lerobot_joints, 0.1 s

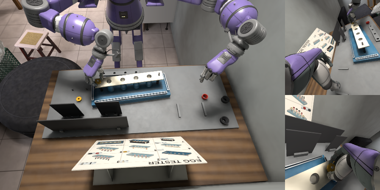R joints 128 31 -106 109 65 -99 126, 524 -133 139, 0 0 -100, 66 -75 0, 22, tips 13 27 124, 23 64 125, 7 64 125, -10 42 56. L joints 128 56 -93 54 124 -79 -61, 591 377 233, 0 0 -100, -53 85 0, 35, tips 15 -13 125, 15 -81 125, 6 -43 74, -10 -40 66. Torso joints 410. Base. Camera 989 58 797, -49 4 -87, 6 100 1
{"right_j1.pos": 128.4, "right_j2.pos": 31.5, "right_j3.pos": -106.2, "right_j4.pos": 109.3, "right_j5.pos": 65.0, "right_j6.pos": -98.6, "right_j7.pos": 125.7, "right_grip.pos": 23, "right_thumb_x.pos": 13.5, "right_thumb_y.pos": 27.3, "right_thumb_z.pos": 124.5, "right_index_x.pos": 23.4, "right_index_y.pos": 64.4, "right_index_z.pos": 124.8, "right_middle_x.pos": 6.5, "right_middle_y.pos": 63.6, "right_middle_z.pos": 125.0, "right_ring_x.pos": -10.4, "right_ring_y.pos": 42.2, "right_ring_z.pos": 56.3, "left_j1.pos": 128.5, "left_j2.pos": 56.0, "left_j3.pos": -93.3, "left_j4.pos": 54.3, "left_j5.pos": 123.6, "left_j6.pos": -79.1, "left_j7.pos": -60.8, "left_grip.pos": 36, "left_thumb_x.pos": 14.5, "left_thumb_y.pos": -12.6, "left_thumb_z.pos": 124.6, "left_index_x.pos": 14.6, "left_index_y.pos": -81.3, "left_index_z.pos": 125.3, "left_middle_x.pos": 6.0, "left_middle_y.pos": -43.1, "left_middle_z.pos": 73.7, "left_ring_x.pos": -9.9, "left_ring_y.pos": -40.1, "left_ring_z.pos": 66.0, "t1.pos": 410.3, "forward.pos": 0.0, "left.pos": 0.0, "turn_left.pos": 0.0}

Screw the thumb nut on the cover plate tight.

{"right_j1.pos": 131.5, "right_j2.pos": 22.3, "right_j3.pos": -111.5, "right_j4.pos": 96.7, "right_j5.pos": 80.5, "right_j6.pos": -103.9, "right_j7.pos": 145.8, "right_grip.pos": 7, "right_thumb_x.pos": 17.5, "right_thumb_y.pos": 40.3, "right_thumb_z.pos": 121.5, "right_index_x.pos": 22.6, "right_index_y.pos": 59.9, "right_index_z.pos": 123.5, "right_middle_x.pos": 5.6, "right_middle_y.pos": 60.1, "right_middle_z.pos": 123.1, "right_ring_x.pos": -10.4, "right_ring_y.pos": 43.2, "right_ring_z.pos": 55.3, "left_j1.pos": 128.6, "left_j2.pos": 56.0, "left_j3.pos": -93.9, "left_j4.pos": 54.2, "left_j5.pos": 124.1, "left_j6.pos": -78.9, "left_j7.pos": -61.0, "left_grip.pos": 37, "left_thumb_x.pos": 14.6, "left_thumb_y.pos": -12.6, "left_thumb_z.pos": 124.6, "left_index_x.pos": 14.6, "left_index_y.pos": -81.4, "left_index_z.pos": 125.3, "left_middle_x.pos": 6.0, "left_middle_y.pos": -43.1, "left_middle_z.pos": 73.8, "left_ring_x.pos": -9.9, "left_ring_y.pos": -40.1, "left_ring_z.pos": 66.1, "t1.pos": 411.0, "forward.pos": 0.1, "left.pos": 0.0, "turn_left.pos": 0.0}
